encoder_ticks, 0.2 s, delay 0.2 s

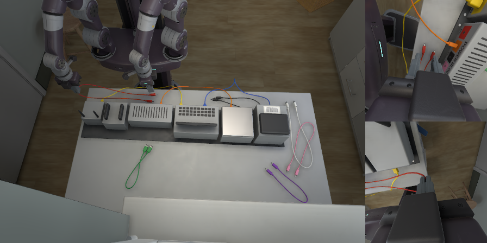R joints 19 -1 13 129 0 39 -17, 306 -276 117, 0 -1 -100, -2 -100 1, 3. L joints -32 -5 21 129 -6 38 133, 266 79 97, -1 9 -100, 100 10 0, 30. Torso joints 619. Base. Camera 914 281 1139, -41 -3 -91, -4 100 -2
2267,2032,2198,3519,2043,2490,1849,3,1686,1987,2291,3520,1975,2480,3557,30,619,0,0,2048

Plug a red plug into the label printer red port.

2268,2032,2198,3519,2043,2488,1848,0,1665,1994,2292,3516,1971,2486,3603,30,619,0,0,2048
